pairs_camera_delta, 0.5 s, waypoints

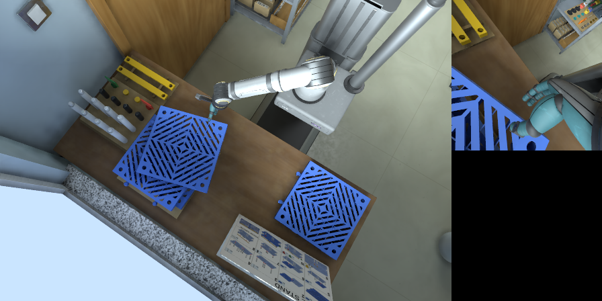R -58 -146 1196, -35 65 67, 26 -63 74, 44, tips 12 11 104, 18 67 106, 3 68 105. Base. Camera 1264, -1 -22 -98

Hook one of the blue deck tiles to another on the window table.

position x=-65 y=-24 z=+26 rotation rx=-40.8 ry=-9.0 rz=-8.1 grip=+1 thumb thumb_x=+0 thumb_y=+0 thumb_z=+0 index index_x=+0 index_y=+1 index_z=+0 middle middle_x=+0 middle_y=-1 middle_z=+0 | base forward=+0 left=+0 turn_left=+0.0
